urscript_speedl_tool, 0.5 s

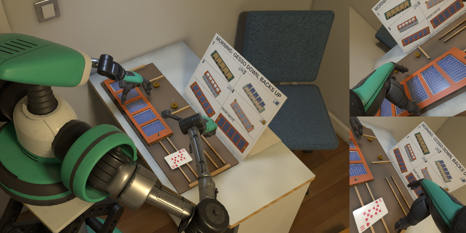R 100 1198 970, 1 100 0, 47 -1 88, 96, tips 15 -12 123, 24 106 124, 6 106 125, -10 40 66, -21 39 59. L -143 1244 1221, 2 100 -5, -86 -1 -52, 96, tips 15 12 123, 23 -102 126, 7 -107 125, -10 -40 67, -22 -39 60. Base. Camera 2099, 1 74 67, 100 -1 0

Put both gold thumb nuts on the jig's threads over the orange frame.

speedl(in_tool([0.052, 0.048, -0.016, 0.00, 0.00, -0.09]), a=5) # right
rq_move(70) # right
set_thumb([0.000, 0.040, 0.003]) # right
set_index([0.001, -0.030, 0.002]) # right
set_middle([0.000, -0.030, -0.001]) # right
set_ring([0.000, 0.000, 0.000]) # right
set_little([0.000, 0.000, 0.000]) # right
speedl(in_tool([-0.014, -0.029, -0.028, 0.00, -0.02, 0.13]), a=5) # left
rq_move(69) # left
set_thumb([0.000, -0.041, 0.003]) # left
set_index([-0.001, 0.029, 0.002]) # left
set_middle([0.000, 0.035, 0.000]) # left
set_ring([0.000, 0.000, 0.000]) # left
set_little([0.000, 0.000, 0.000]) # left
set_base([0.000, 0.000, 0.000])
